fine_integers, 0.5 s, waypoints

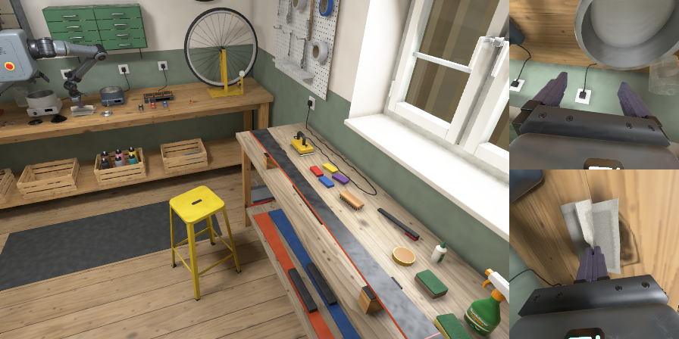R 363 -258 946, 41 -4 -91, -91 8 -41, 4. L 504 -11 1134, 61 -22 -77, 25 96 -7, 94. Base. Camera -2287 -826 1877, 79 -27 -56, -33 -94 0
36283,-25751,94582,-19110,20793,-4497,360,50360,-1129,113405,2829,24369,-2031,9400,0,0,0

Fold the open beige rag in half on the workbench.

35052,-25679,90919,-18664,20357,-5162,41,50362,-1127,113394,2829,24366,-2028,9400,-3,-9,0
